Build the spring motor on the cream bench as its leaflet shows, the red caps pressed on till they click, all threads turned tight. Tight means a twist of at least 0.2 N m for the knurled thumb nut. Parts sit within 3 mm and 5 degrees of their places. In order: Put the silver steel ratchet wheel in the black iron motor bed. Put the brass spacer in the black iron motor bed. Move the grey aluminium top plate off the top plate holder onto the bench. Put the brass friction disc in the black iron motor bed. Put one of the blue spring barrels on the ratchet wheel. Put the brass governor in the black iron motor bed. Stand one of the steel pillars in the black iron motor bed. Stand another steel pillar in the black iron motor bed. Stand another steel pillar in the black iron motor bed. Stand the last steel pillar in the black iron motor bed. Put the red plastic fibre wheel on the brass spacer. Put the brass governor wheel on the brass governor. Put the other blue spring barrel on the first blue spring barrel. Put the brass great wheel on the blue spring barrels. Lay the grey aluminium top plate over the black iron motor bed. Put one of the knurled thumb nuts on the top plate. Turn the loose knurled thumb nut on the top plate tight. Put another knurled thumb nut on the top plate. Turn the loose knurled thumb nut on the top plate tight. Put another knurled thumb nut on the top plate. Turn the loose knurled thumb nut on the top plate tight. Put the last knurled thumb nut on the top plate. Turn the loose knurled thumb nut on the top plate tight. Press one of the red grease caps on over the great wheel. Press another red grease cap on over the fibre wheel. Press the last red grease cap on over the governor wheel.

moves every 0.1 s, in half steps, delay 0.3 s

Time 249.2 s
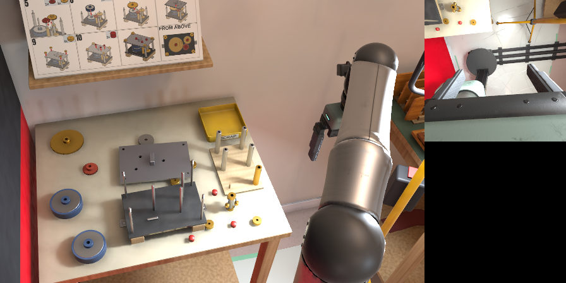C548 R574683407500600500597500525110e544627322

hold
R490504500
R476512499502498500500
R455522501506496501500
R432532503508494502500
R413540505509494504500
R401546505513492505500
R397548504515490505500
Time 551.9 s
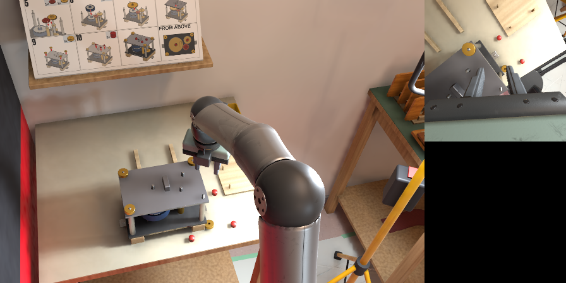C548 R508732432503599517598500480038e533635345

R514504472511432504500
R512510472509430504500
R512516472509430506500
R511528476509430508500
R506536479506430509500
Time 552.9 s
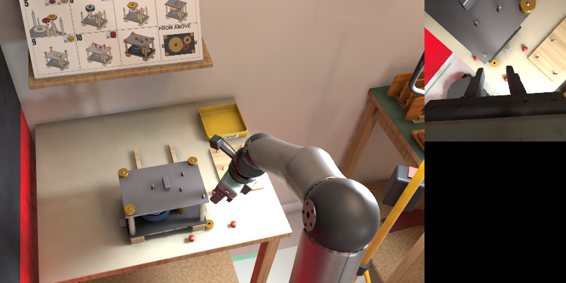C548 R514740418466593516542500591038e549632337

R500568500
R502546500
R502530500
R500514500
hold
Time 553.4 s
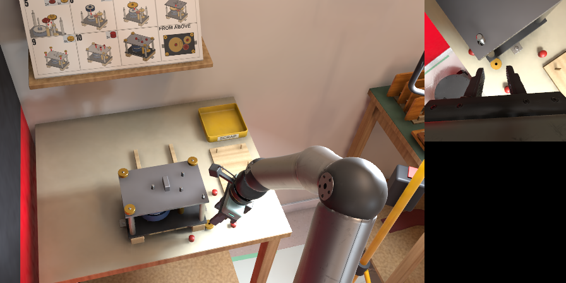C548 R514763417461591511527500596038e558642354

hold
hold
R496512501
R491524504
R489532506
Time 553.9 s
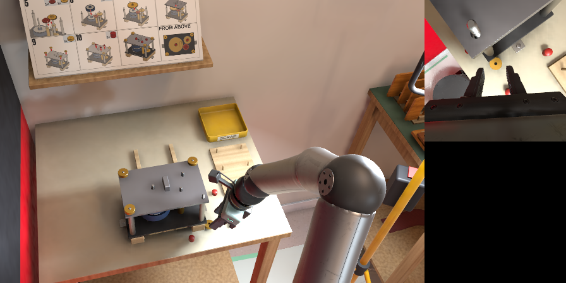C548 R514767417461591511528500596038e559644357

R489532506
R489526504
R491518502
R498510502
hold
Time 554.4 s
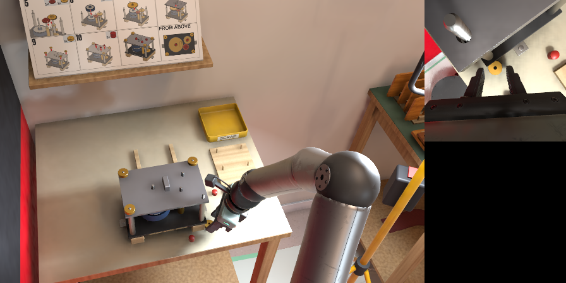C548 R512773418461591511528500596038e559648362

hold
R500498498500500500462
hold
R500500500
hold
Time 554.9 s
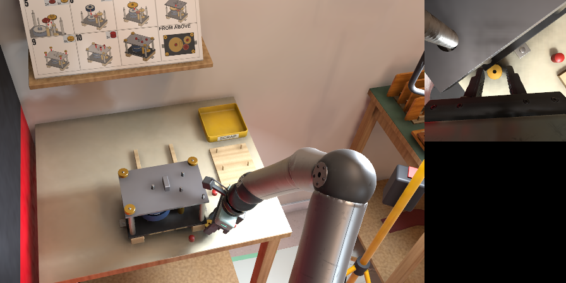C548 R511776419461591511528500596038e559649364

hold
hold
R509500504
R520496502502500498500
R522486500500494498500
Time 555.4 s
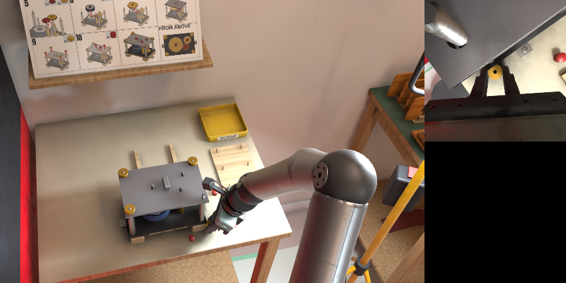C548 R511775418461591510527501596024e559649364

R520474504500484498500
R524460511498466498500
R532448514498448498500
R528438514498438498500
R519434508500432498500
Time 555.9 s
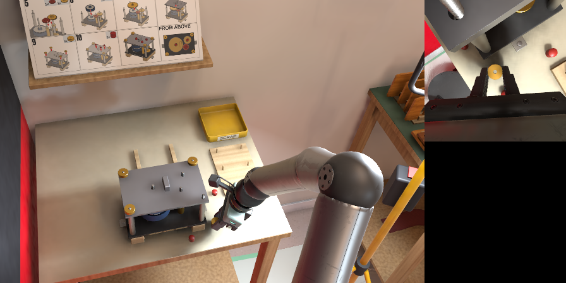C548 R516771418461592507518500598024e561648362

R506434503500430498500
R496434499498430500500
R485436495498430502500
R478436489498428502500
R474438489498430502500
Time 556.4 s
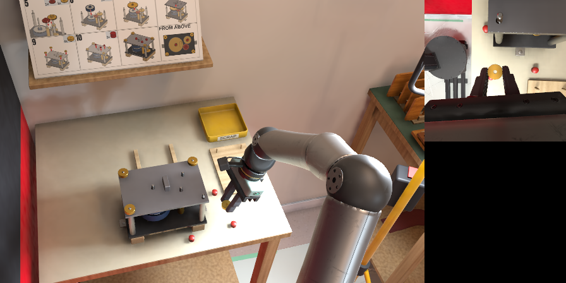C548 R521753421466593484457500590024e563647360

R469442490498432502500
R469452492498438502500
R464466495498446502500
R460484498498456500500
R459500500498468500500
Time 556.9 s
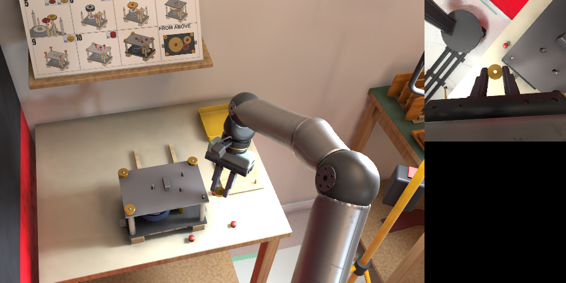C548 R515738419481592466413500549024e560648363

R473510501500482500500
R490514500500492500500
R496510499
hold
hold
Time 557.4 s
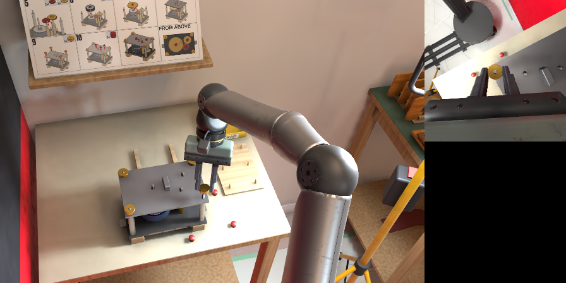C548 R506734418495591460401501513024e554652368

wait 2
R500504500
R500508502
R500508502
R500508500
R500508500
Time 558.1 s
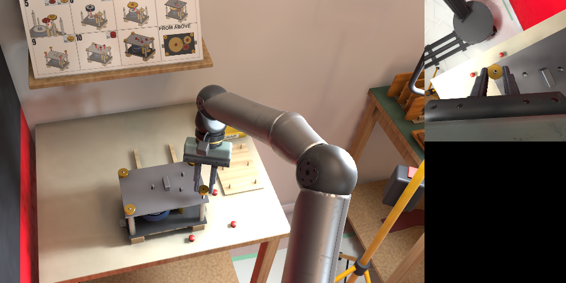C548 R505735418495591460401500512024e553652369

R502508500
R500508500
R500510500
R500510502
R502508502
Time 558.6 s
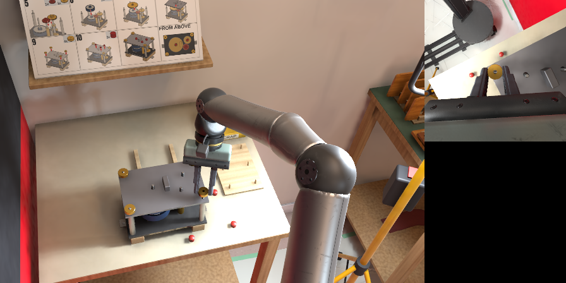C548 R505738418495591459401500512024e553653370

hold
hold
hold
R500500502502500500511
hold
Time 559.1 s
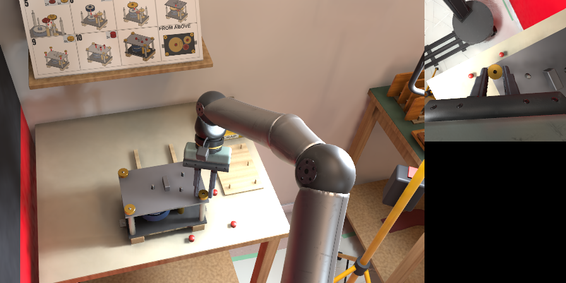C548 R505740418495591459401500512024e554654371

hold
hold
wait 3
R500500500508500500500
R500500500517500497500
R500500498521500496500
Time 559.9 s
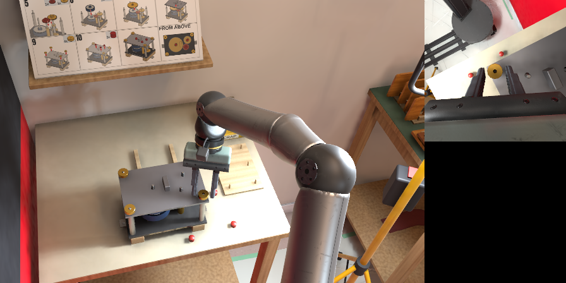C548 R505740418495591460401500512035e554654371

R500502498525500497500
R500500498525500497500
R500498498525500497500
R500500500525502497500
R500500500523502496500
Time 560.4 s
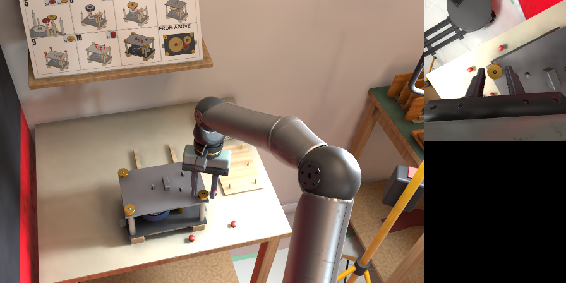C548 R505741418497597475401500512035e553647364

R500500500519500498500
R500500500515500499500
R500498500508500500500
hold
hold
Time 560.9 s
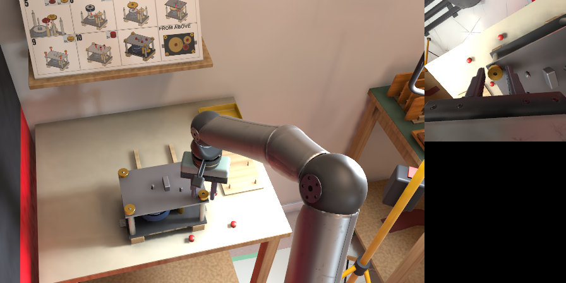C548 R505741418500600496401500513035e550640353

R500500500500500500465
hold
hold
hold
hold
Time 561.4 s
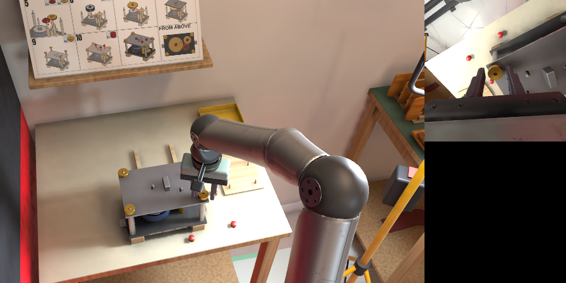C548 R505740418500600500401500513024e550639351

hold
R502502500500548500500
R502502500500594500500
R502502500500608500500
R502502500500610500500
R502502500500610500500
R502502500500610500500
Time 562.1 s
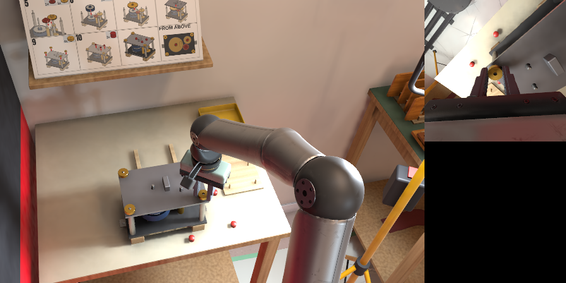C548 R505740418500600500412500547024e547638350

R502502500500610500500
R502502500500610500500
R502502500500610500500
R502502500500610500500
R502502498500610500500
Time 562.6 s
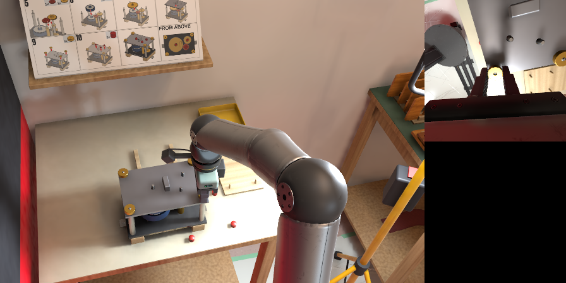C548 R505740418500600500498500600024e540636348

R502502498500610500500
R502502498500610500500
R502502498500610500500e490500498
R502502498500610500500
R500502498500610500500
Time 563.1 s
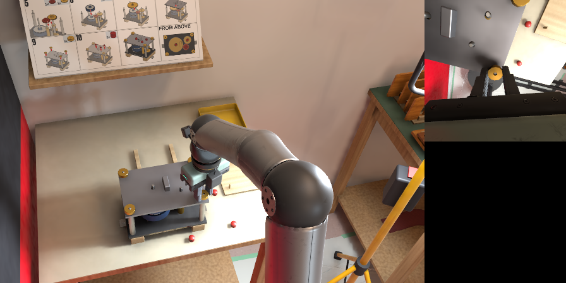C548 R505740418500600500580500559024e534635346

R500502498500610500500
R500502498500610500500
R500502498500610500500
R500502498500610502500
R500502500500610502500
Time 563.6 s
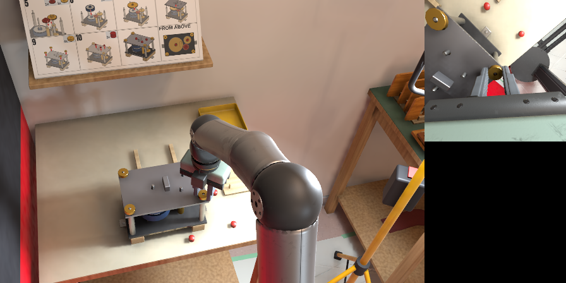C548 R505740418500600500586500449024e530635344

R500502500500610500500
R500502500500608500500
R500502500500610500500
R500502500500610500500
R500502500500602500510
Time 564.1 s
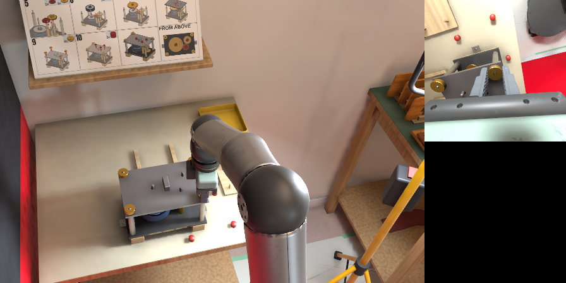C548 R505740418500600500497500400024e525635343

R500502500500562500500
R500502500500520500500
R500500500
R500500500500492500500
R500500500500452500500e516498503
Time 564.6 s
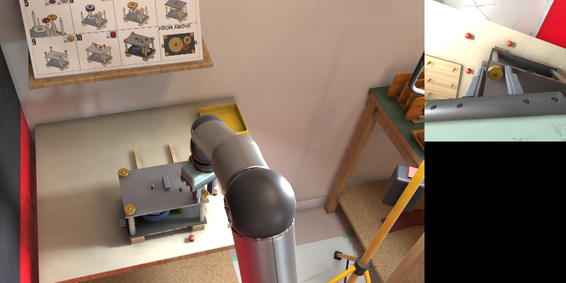C548 R505741418500600500420500440034e521636342

R500500500500408500500
R500498500500390500500
R498498500500388500500
R500500500500388500500
R500500502500388500500
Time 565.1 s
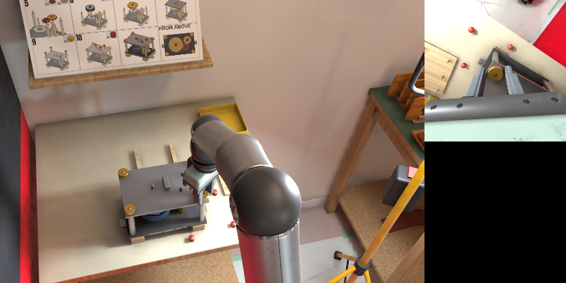C548 R506741418500600500445500416034e523635342

R500500500500388500500
R502500500500388500500
R502500500500388500500
R500500500500388500500
R500500500500390500500
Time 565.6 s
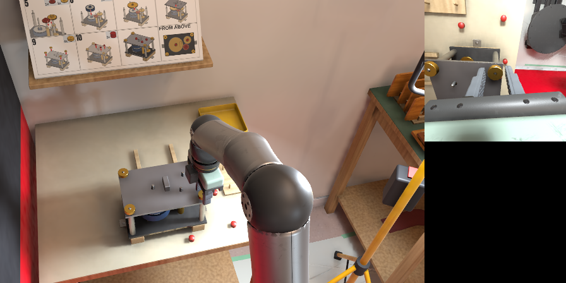C548 R505741418500600500549500413034e528635344

R500500500500388500500
R500500500500388498500e523502509
R500502500500388498500
R500502500498388500500
R498500500498388500500
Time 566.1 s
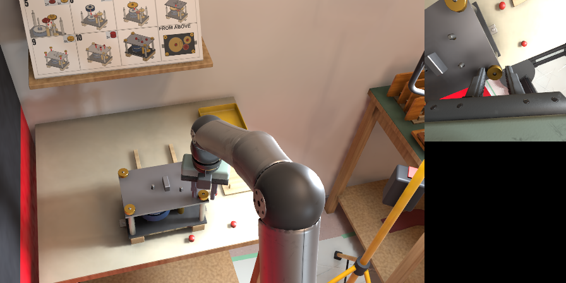C548 R505741418500600500600500502034e532635345

R500500500500388500500
R500500500500388500500
R500500500500388500500
R500500500500390500500
R502500500500388500500
